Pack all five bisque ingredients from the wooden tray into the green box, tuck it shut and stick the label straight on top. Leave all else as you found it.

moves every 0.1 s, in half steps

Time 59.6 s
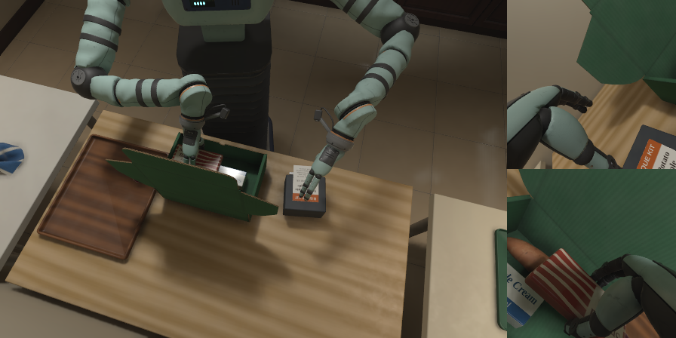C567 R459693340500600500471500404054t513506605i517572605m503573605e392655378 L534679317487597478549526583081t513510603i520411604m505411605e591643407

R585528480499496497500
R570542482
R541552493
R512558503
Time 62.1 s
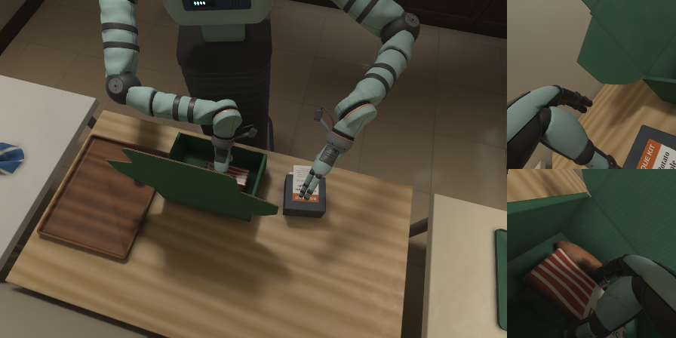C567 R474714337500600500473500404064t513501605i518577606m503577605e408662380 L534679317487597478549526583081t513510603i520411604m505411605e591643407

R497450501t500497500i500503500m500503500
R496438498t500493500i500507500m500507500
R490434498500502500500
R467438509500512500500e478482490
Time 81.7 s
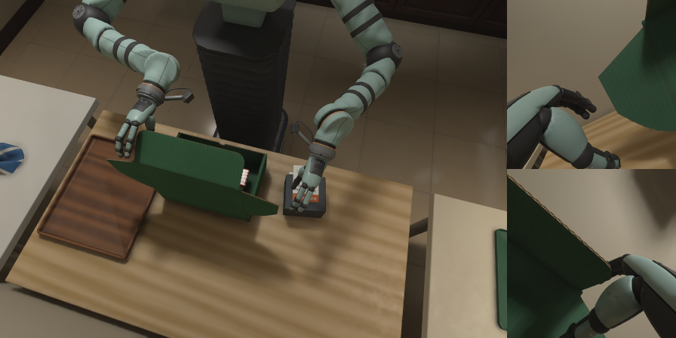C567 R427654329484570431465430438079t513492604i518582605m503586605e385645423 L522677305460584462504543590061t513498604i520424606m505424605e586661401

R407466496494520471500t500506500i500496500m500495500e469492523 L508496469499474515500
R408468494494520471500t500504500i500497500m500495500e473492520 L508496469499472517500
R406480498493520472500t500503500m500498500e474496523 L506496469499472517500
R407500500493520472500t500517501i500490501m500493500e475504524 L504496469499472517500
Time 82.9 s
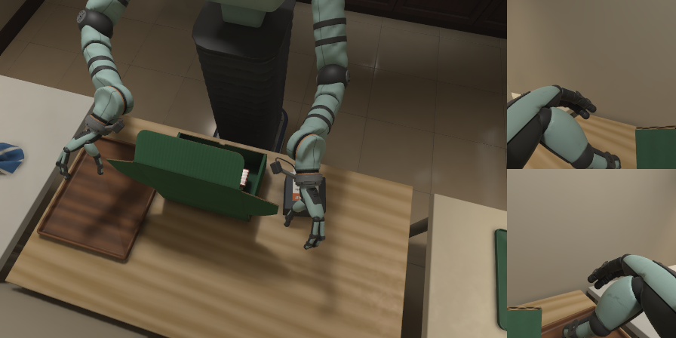C567 R387674322498568426411466471061t513502605i518576606m503576605e383655430 L523677283461568438440532573062t513498604i520424606m505424605e553673394

R516506490499506493500e526504483 L491496500
Re511500492 L496496503499498502500
R503496504
hold
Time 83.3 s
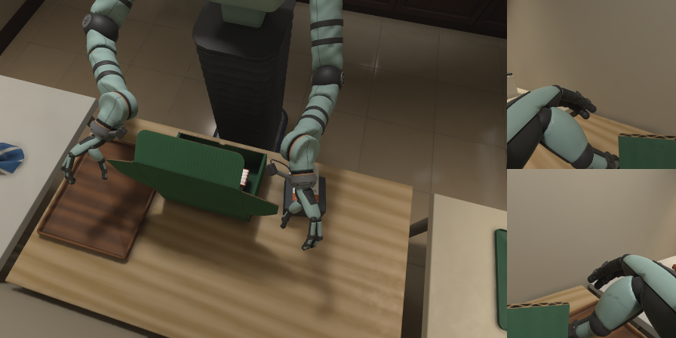C567 R389677319499567426408470475061t513502605i518576606m503576605e386656428 L521676283462567436435530570062t513498604i520424606m505424605e550673394

hold
hold
R501496503
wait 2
R514496504t500498500i500503500m500502500 L489496510t500502500i500498500m500498500
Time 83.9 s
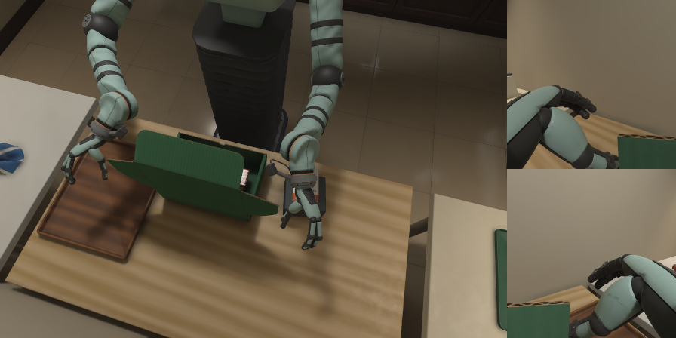C567 R389677319499567426408470475061t513502605i518576606m503576605e386656428 L521676283462567436435530570062t513498604i520424606m505424605e550673394

R525496507 L480496519500498500500
R523498522497504501500 L489498532500496500500i500498500m500498500
R518498537499508502500 L502500543499492497500
R519498544499510502500 L508500548499490497500
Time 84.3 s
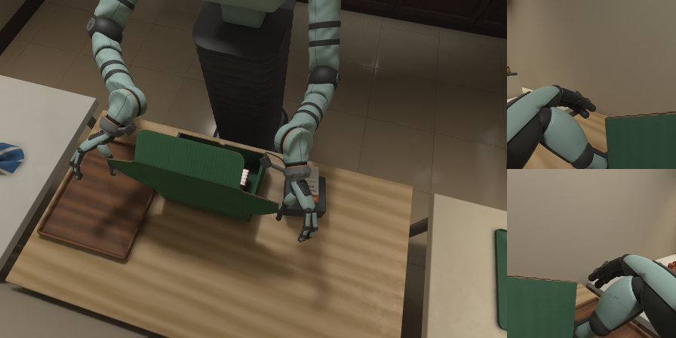C567 R394677322497567426408470477065t513500605i518579606m503578605e387660430 L519676287464567435434530568064t513499604i520422606m505422605e548678398

R522500546500510500500e507524514 L505500551500490500500e498526532
R528502544500510500500e510522511 L500500551500490500500t501503500
R532502540499508502500t502496499e519528511 L494500550500492500500t502505500
R539502534t503493499e528536511 L486502549
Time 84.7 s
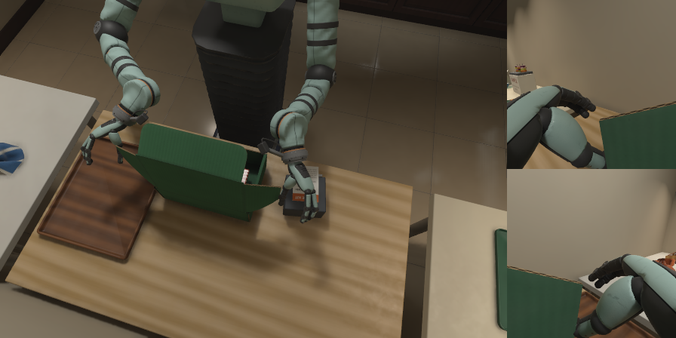C567 R398677332491567426406469483060t510506605i518579606m503578605e388666434 L520677298469567432429531563061t510495605i520422606m505421605e548684406

R544502528t503491498e536538508 L478502547t504507499
R548502520t504491498 L471502542t503506499
R549502514500498500500t504492498 L468502536500502500500t503506499
R548502505501490498500t504493499 L465500528500512500500
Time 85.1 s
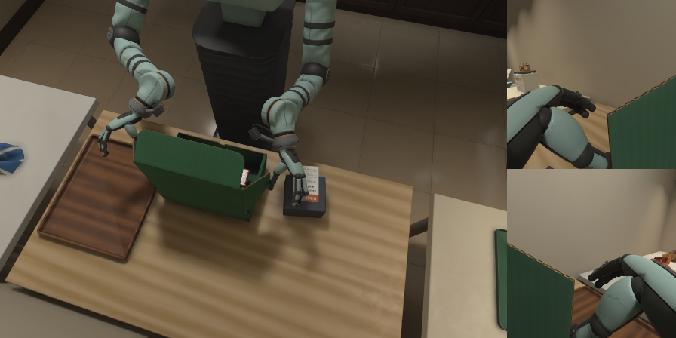C567 R408678339491566426406469483066t512499604i518579606m503578605e395673436 L514678309469567432429531563066t513501605i520422606m505421605e544688412

R545500499501482498500 L466498521502520501500
R535496492499474497500t502497500 L470494512503526504500
R527492490500468496500t502499500e462472500 L472490507502532505500t500502500e541488488
R520488490501464494500t501501500 L476490504503536504500t499501500
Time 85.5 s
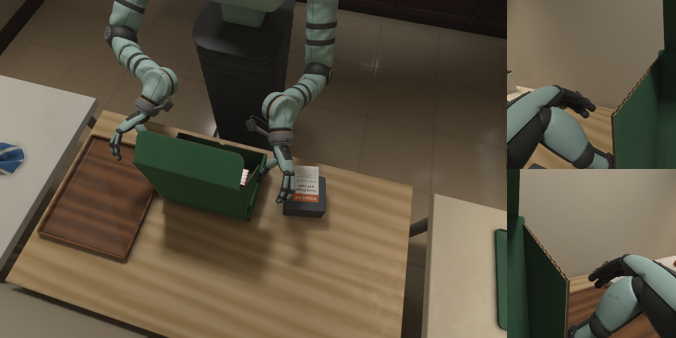C567 R417678337507567426411471466069t514496604i518579606m503578605e391670436 L506677311456567441442529576068t514502604i520422606m505421605e549687412

R516488490501462494500 L481490502503538504500
R513490491502462496500t501501500 L485490499503538504500t500501499
R509490491502462496500 L486490496503538504500
R507492490503464495500 L487490494505538503500
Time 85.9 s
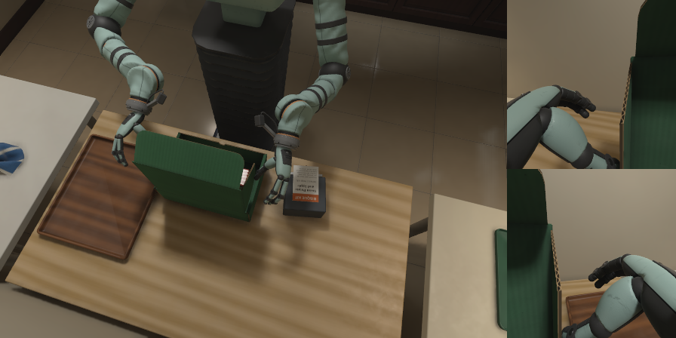C567 R421676334530567432424474441066t513500604i518579606m503578605e381663437 L502676311439567457466526590066t511501604i520422606m505421605e560682407

R508492488503464495500t501499501e463454498 L486492496505538503500
R508492488503462495500e467450495 L486492496505538504500t503501500
R509490491503462495500t502500500e474452494 L487490498505536504500
R510486494501462494500t502500500e477448492 L487486500503536504500
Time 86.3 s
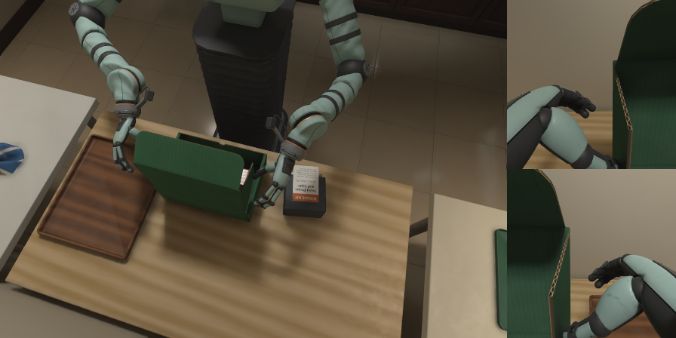C567 R423675331549567445443478421066t512500605i518579606m503578605e374652437 L499675310429567479492522597066t512500604i520422606m505421605e570672400

R512486494500462496500e482442487 L487486500503538504500
R512486494500464496500 L488486501503538504500t503501501
R512486494501464494500 L488486501504536502500
R514486493503462495500 L487486500504536502500t503500501
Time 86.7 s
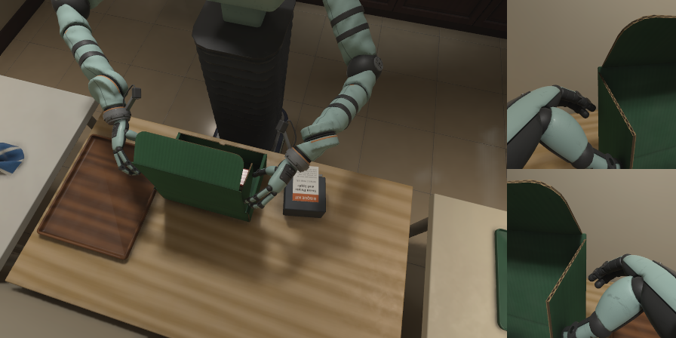C567 R426674330563566460464479409066t512500604i518579606m503578605e371638433 L496673310425566499517521596067t512501604i520422606m505421605e573662393

R514486493500464496500t503500500 L484486501503536504500
R512482493499466497500i501498500e556370433 L483486503502536505500t501496501i501501500m500502500
R507482494501466498500i501498500e567406443 L486486502503536504500t500491501i500504501m500504500
R509486500504468497500e560450458 L487486505503530504500t500490501m500505500
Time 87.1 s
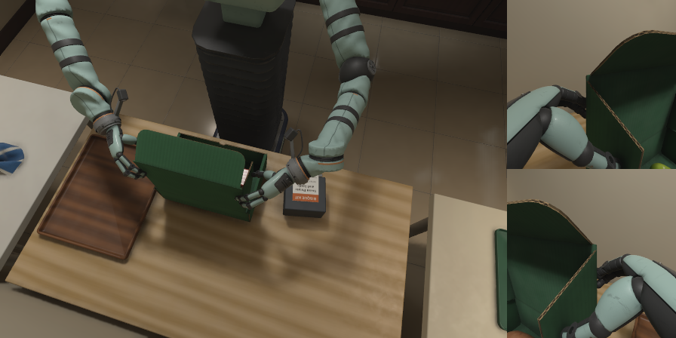C567 R428671328574564478489479403067t513499604i517579606m503578605e380613421 L493671310426564521542520589067t513501605i520421605m505422605e565658387

R509488500501476498500e545482470 L487486505501524503500t501490501i500505501
R505494503501486498500t502502500e526502482 L490490506500514500500t502491500i500505500m500503500
Lt502491500i500505500m500503500
Lt502491500i500506500m500503500
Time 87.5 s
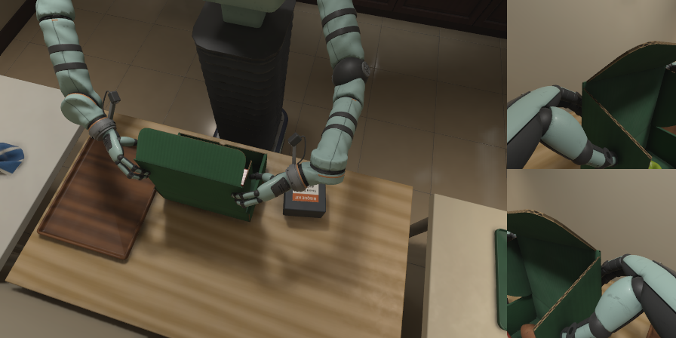C567 R430670328577563491504481402067t513498604i518578605m503578605e386611417 L492669311429563532555520581054t512492605i519424606m505427605e560655384

Rt502503501 Lt501495500
Lt501498500i501504500
R502498505 L497498505t501500500i501503500
R507504519496500500500t501504501 L501504521496500503500t501502500i501501500m500499500
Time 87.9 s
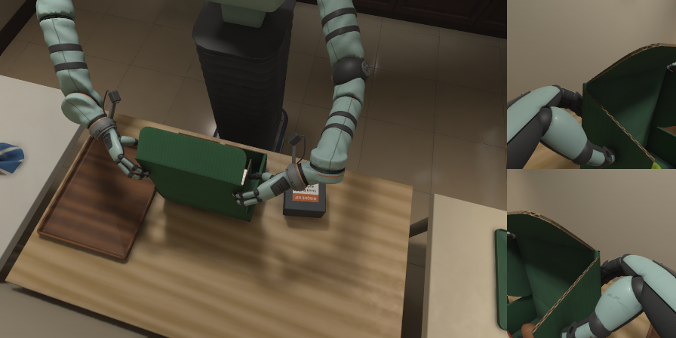C567 R430670328577563491504481402067t513499604i518578605m503578605e386611417 L491669311429563532555520582051t511491605i519426606m505429605e560655384

R512512535489500499500 L506512538490498506500t501505499i501498500m500495500
R513516544485500499500 L511518547488498507500t501508499i501496500m500493500
R513520544485500499500t501503500 L513520548489500508500t502508499i500496500m500494500
R512524541485500499500 L511524543489500508500t502507500i500497500m500496500
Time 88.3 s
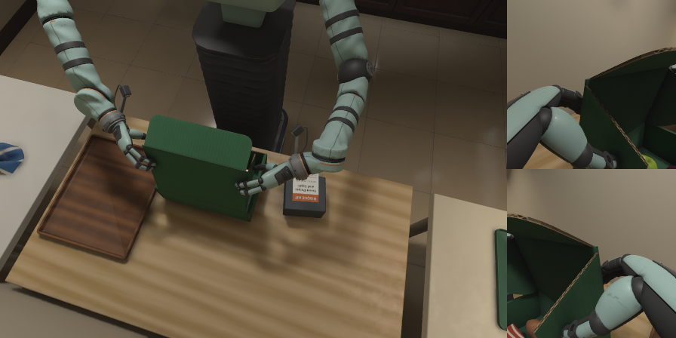C567 R432673335577562486504473404064t512501605i518578605m503578605e376617424 L493673318426562527553528580061t511497605i520422606m505424605e567664392

R512528539486500498500 L510528540488500507500t503505500
R512532536486500498500t502500500 L511532538488500507500t503504500
R510534536485500499500t502499500i499499500 L510534536489500510500t502501500i500499500
R509536533485500499500 L510536531489500510500t502491501i500503501m500505500
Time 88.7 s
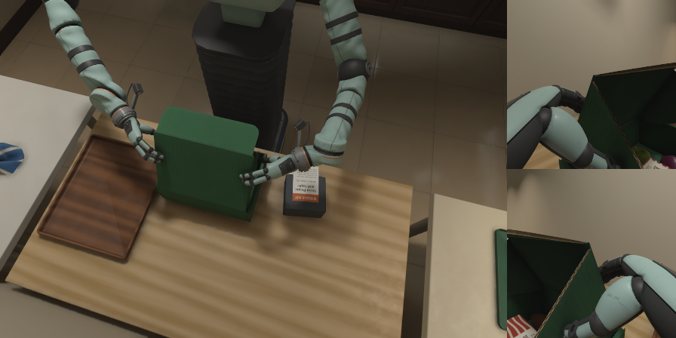C567 R435681343577559477504460408065t512502605i518580605m503579605e370632432 L496681327422559521551540577071t512503604i520419606m505420605e570673401

R510538529486500498500t503499500i499498500m500499500 L509538528489500508500t502481501i499508501m500510500
R509538524487500498500t503499500 L507538523489500508500t502471499i499514501m500515499
R507534519489500499500 L503534517490500506500
R505520509494500499500 L502522510494500504500t502487498i500508499
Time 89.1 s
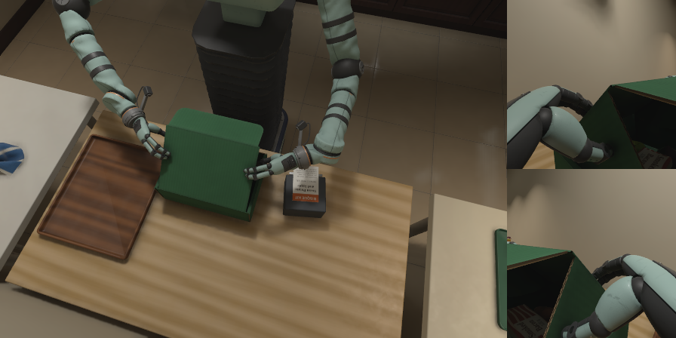C567 R436689348578556472504451413066t513500604i517578605m503579605e370644437 L497688331418556515548550572041t512482605i520429607m507427605e568680409

Ri500501500 Lt502494498i500509498m499512499
L502502501t502499499i500506499m498510499
Lt501502499i500503499m498508499
Lt501503500i500501500m498506500
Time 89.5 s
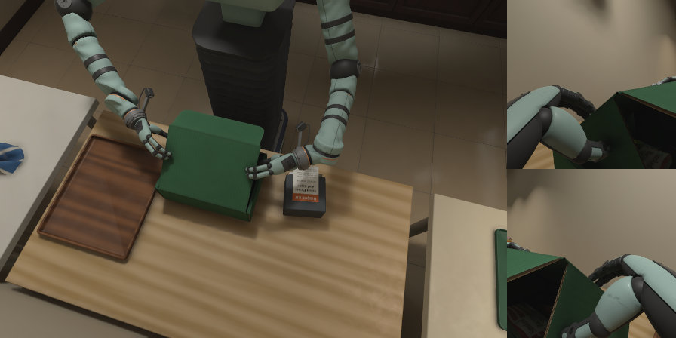C567 R436690348578556471504450413068t513498604i517579605m503579605e370645437 L497689332418555515547551572037t511481604i520433605m507430605e567681409

Lt502504501i499500500m499505500
Rt503503501 Lt502504501i500499500
Lt502504501m499504500
Rt503504501 Lt502503500m499504499
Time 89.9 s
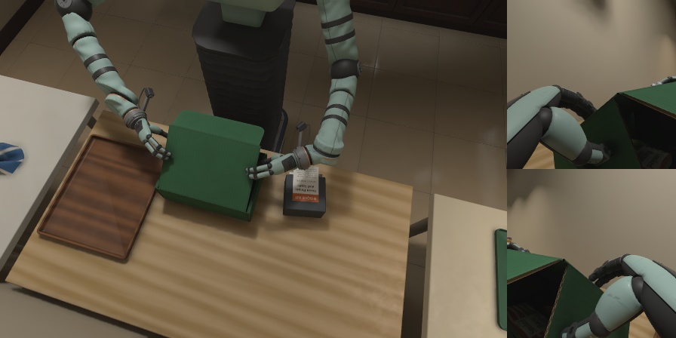C567 R436690348578556471504450413068t513498605i517579605m503579605e370645437 L497689332418555515547551572041t511485604i520432605m506430606e567681410

Lt502503500i500499500
hold
Rt502504500
R496490505 L502500501502500496500t502502500i500499500m499503500
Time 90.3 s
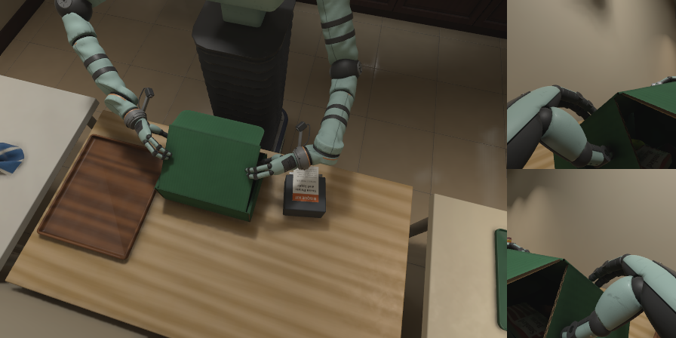C567 R436690348578556471504450413067t513499605i517579605m503579605e370645437 L497690332418555515547551572044t511487604i520431605m506430605e567681410

R481474508t502504500 L502498501503502495500t501506500i500496500m499499500
R471460515501502503500 L500496500504504491500t501511500i500491500m499494500
R472452522506508512500t501501500 L499494497503506488500t502512500i500490500m499492500
R481450526510512520500t499498500 L499494497504508486500t502510500m499492500
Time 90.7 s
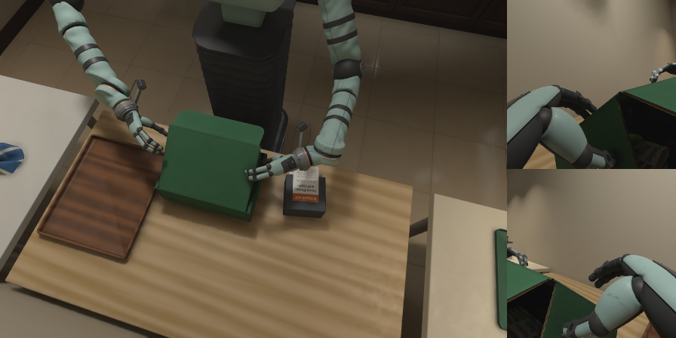C567 R431683351575560470503452412064t514503605i517579605m503579605e364639442 L498690331422560518553546571060t511496604i520423605m506424606e569679407

R489452532514512527500 L498494499504508486500t502507500m500494500
R495454535513514528500t498498500e492562558 L498492499502508486500t502505500
R497456534513516528500t499499500e504556539 L499492497503508484500t500501500
R504456533513516528500 L500494496503508484500t500498500m500501499
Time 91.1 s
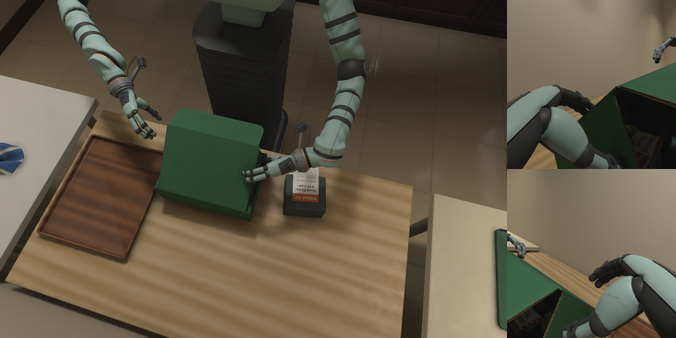C567 R428674358557576470502462408066t513500605i517579605m503579605e362648454 L497689331431568525562538569072t513504604i520420605m506418605e570674402

R524460533513516528500 L500494496504508486500
R541464535513516528500 L502494496504508486500m499502500
R555466537510516529500 L501494498503508484500m499502500
R569474537506518529500 L501494498503508484500
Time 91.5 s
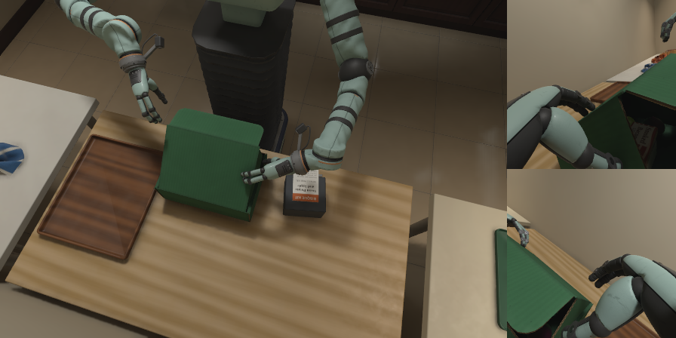C567 R434667365538588471498470405066t513500605i517579605m503579605e364647448 L498688330439573531569530566069t513501604i520420605m505418605e570668396

R579486533498518528500 L501494498502508486500m500503500
R586498525490518526500 L499496497504508486500m500503501
R585512516481516522500 L499496497504508486500
R581520512475514519500 L499496497502508486500m499503501
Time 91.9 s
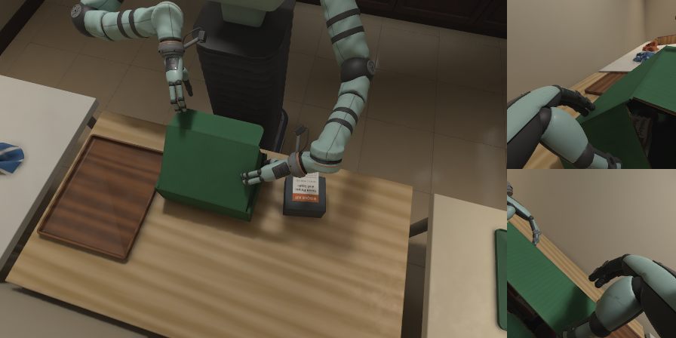C567 R453666371514591461491462408066t513500605i517579605m503579605e380654432 L498688329450579537576519561069t513501604i520420605m506419605e568663392

R579522511474514518500e598556462 L496498498503506488500
R577522510472514518500e598548471 L495500497502504492500m499504501
R578524508472514518500e595544481 L492506494
R572522507475512515500e587534488 L489508490m498504501
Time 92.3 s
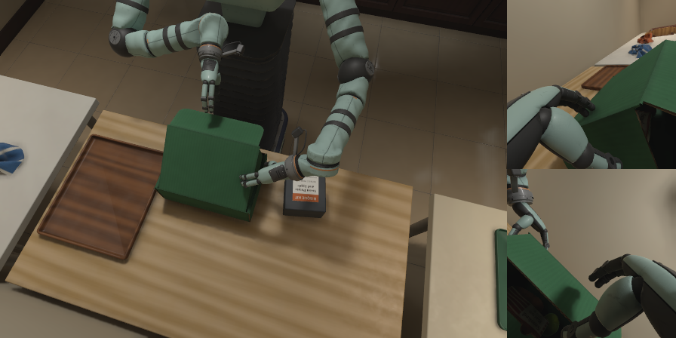C567 R471671372497581442487442419066t513500605i517579605m503579605e403666426 L497688327456581539579514559068t513501604i520420605m506420605e565660389

R557516507480508510500e568522492 L488510492501500498500
R535510505486504507500e544512496 L489508495
R514504504494502504500e519504498 Lm499503500
hold
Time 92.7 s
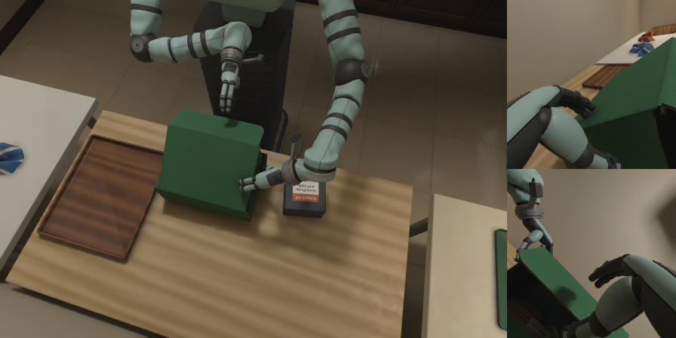C567 R480674372489574434488433427066t513500605i517579605m503579605e413670425 L496690325457581539579514559068t513501604i520420605m505421606e562660387

hold
L498500504m500501500
hold
R500504500
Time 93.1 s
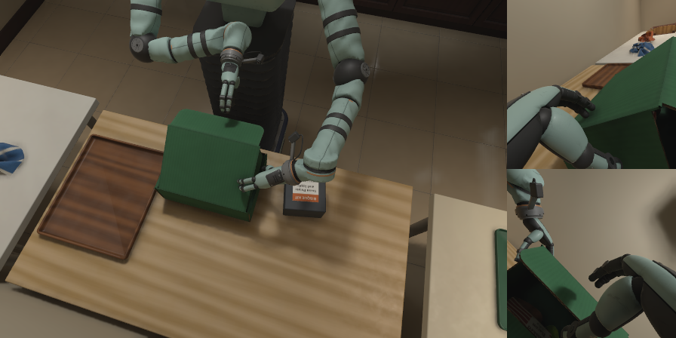C567 R479674372489574434488433427066t513500605i517579605m503579605e413670425 L496690325457581539579514559068t513501604i520420605m505421605e562660387

R500520496 L498498504
R502530492 Lm500501500
R502532490
R502534492500502500500e504496497 L498498504500502500500t499499500i500501500
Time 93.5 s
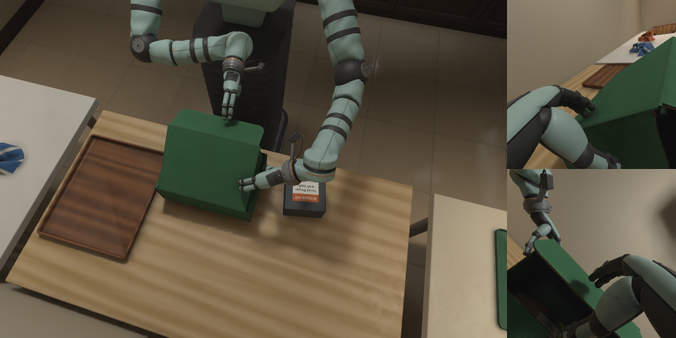C567 R480680370489574434488433427066t513500605i517579605m503579605e413670425 L496690325457581539579514559068t513501604i520420605m505421605e562660387

R499542493
R495546491
R492544485
R489538477
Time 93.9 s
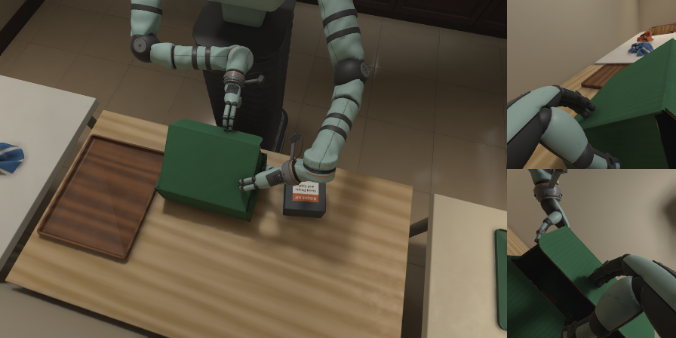C567 R479691367488574434487433427066t513500605i517579605m504579605e414670425 L496690325457581540580514559066t512500604i520421605m505422605e562660387

R490532475e497486488 L499498502
R491528476 L499498502502500496500m500499500
R493526481m500500501 L500500504505500494500
R494528488i501500500 L499500506506500492500
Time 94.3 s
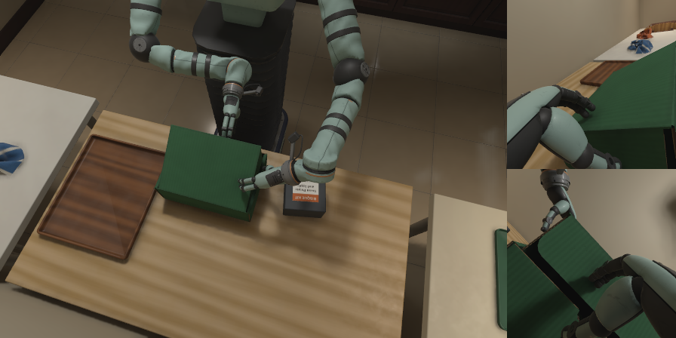C567 R478698362488574433487432427066t513500605i517579605m504578605e414668423 L496691326460581542580510559066t512500604i520421605m505421605e562659387

R495532496 L498502508507500490500
R497530501m500501500 L498504508508500488500
R498524504 L498504508508500488500m500501500
R499516506 L498506508508500488500
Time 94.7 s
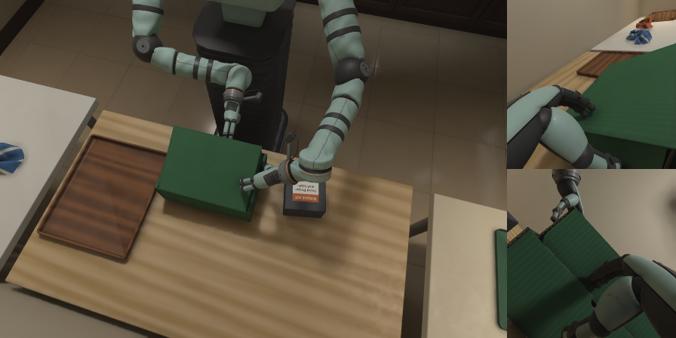C567 R478704362488574434488433427065t513500605i518578605m504577605e415670425 L496692327466582546580500559067t512500604i520421605m505420605e561658385

R500510509m499502500 L498508508509500486500
R501504512m499503500e503498499 L497508512509500486500m500503501
R503496517 L496510518510500487500
R503490521m500504500 L493510523510502489500m500504501
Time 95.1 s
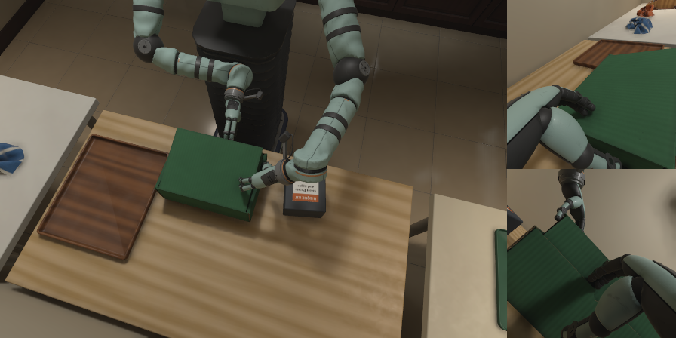C567 R479706365488574434487433427065t513500605i518578605m503578605e415671426 L496693329473581551580489559068t512500604i520421605m506419605e560656384

R500486522m500505500 L489508532508502488500m499506501
R498486523m500501500 L488506539509502486500
R493486519m500499500 L488508539510500487500m499504501
R491486515 L488510534510500489500
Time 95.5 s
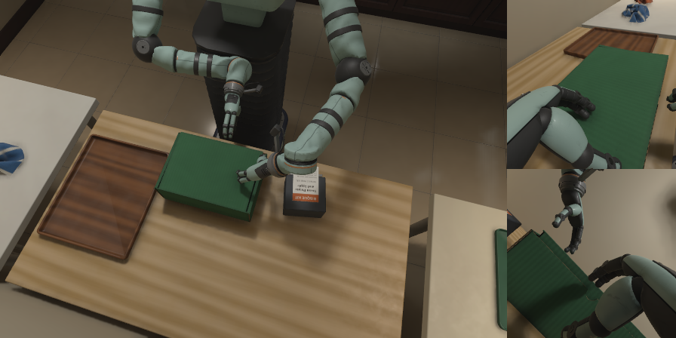C567 R478703369489574434487433427067t513500605i518579605m503580605e414673428 L494695335479580556579480558066t512500604i520421605m505423605e562656385

R489488510 L490508526507502490500
R490490506 L493508519506502492500
R492490503 L494506513504500495500m500499500
R495492502500500500500 L496504509504500495500m500498500
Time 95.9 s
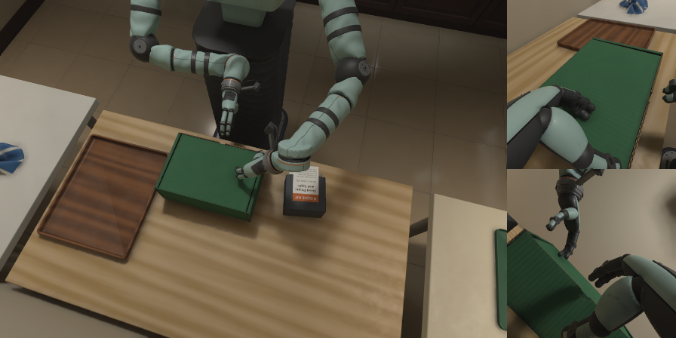C567 R476702370489574434487433427066t513500605i518579605m503579605e411673428 L493697339484579559577472557065t512500604i520421605m505425605e562656385

L499502506m500497500
Lm500497500
Lm500497500
Lm500497500
R496496505 L500494504496496500500t500494500i500505500m500504500
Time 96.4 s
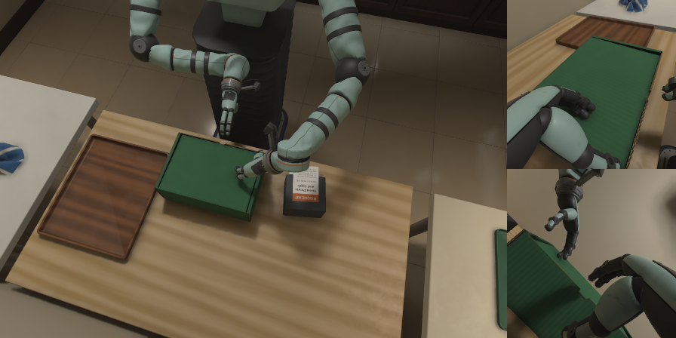C567 R476701370489574434487433427066t513500605i518579605m503579605e411673428 L493697340485579560577471557065t512500604i520421605m506423605e561656385

R487494509 L504482506487490500500t500489500i500510500m500510500
R481490513 L512472508478486500500t500487500i500512500m500512500
R475486515e475494501 L525474512473482501500t500488500i500512500m500512500
R471486515e469490501 L535484514471480500500t500497500i500501500m500501500
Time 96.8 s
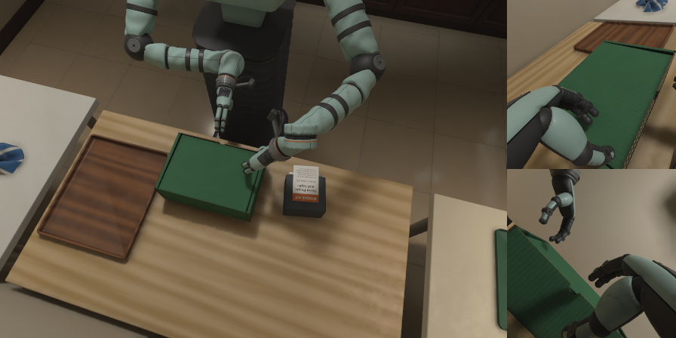C567 R472700372489574434487433427066t513500605i518579605m503579605e407673429 L497693341479588543569483570038t512486604i520435605m506436605e572656389

R465484512 L538496513469480501500t501487498i499506499m500506498
R460482510 L538504513471480502500t500499500i500504500m500503500
R455482505 L537508515471480502500t500497500
R453482502 L537510515470480499500t501491499i500505500m500504500
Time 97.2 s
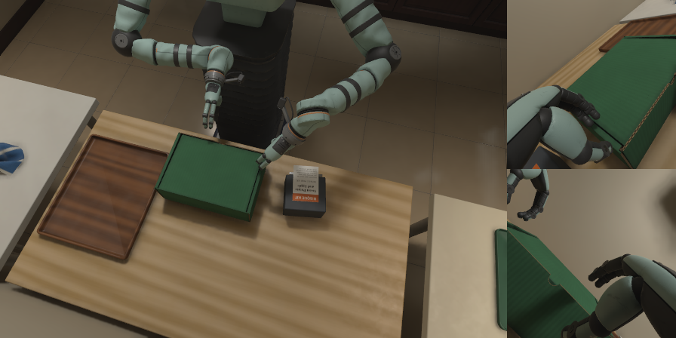C567 R463696374489574434487433427066t513500605i518579605m503579605e398670431 L506695343474595517557501582030t513482604i520439605m506439605e586659400

R453482502e459474503 L537510515470480499500t500501500i500501500m500501500
R454480503 L535508514471478502500t500502500
R455480505 L538508513471478502500
R455482505 L538508513470480499500e513544570
